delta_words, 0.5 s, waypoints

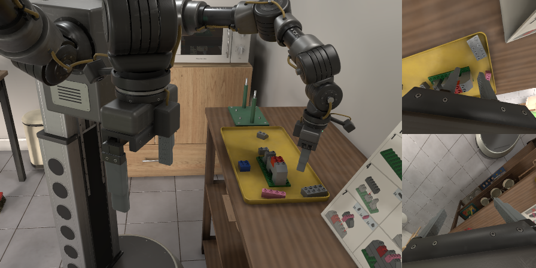R -66 281 411, 0 100 0, 38 0 92, 110. L 300 512 842, -7 100 3, -42 0 -91, 42. Base. Camera 603, 2 46 89, 100 -4 0

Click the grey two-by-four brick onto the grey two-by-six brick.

R right 0 L right 35 down 39 near 28 ccw 40 tipright 4 B500500500
